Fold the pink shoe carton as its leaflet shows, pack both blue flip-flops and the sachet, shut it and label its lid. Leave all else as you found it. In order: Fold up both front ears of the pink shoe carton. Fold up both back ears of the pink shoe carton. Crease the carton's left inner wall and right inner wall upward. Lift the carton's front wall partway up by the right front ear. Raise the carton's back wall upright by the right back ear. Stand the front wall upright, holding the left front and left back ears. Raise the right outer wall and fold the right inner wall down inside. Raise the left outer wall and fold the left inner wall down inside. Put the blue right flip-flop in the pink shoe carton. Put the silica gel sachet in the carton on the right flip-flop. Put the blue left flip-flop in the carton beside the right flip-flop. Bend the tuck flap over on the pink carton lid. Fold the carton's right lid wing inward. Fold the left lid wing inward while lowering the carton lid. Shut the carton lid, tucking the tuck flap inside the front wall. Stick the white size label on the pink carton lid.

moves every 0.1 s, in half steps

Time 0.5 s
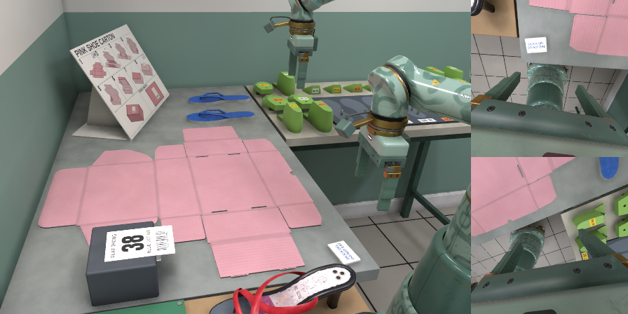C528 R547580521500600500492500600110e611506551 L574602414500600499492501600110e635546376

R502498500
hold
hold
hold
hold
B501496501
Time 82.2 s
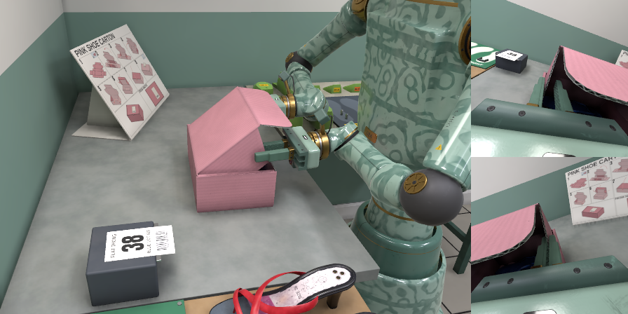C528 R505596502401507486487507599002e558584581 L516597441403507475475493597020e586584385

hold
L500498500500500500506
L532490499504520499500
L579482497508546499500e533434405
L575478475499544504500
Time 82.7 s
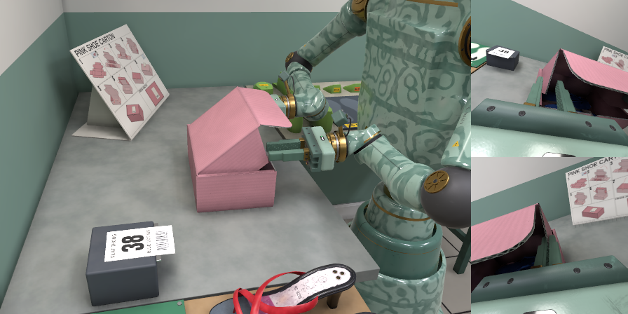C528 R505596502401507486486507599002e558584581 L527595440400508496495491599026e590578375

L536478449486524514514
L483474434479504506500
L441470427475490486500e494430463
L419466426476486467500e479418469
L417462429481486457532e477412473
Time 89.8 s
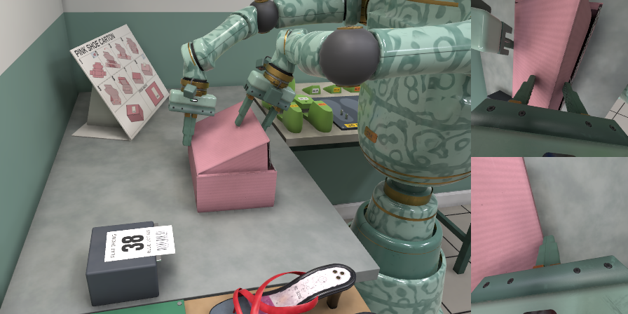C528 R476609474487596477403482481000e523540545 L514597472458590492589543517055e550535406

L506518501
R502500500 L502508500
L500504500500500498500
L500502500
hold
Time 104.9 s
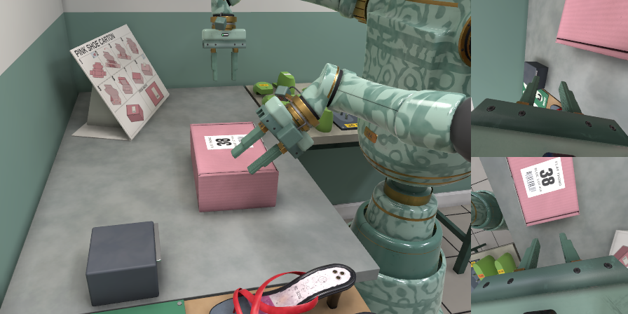C528 R498578512504598480402500482040e534520584 L510589416427567487565575512040e584543360

done
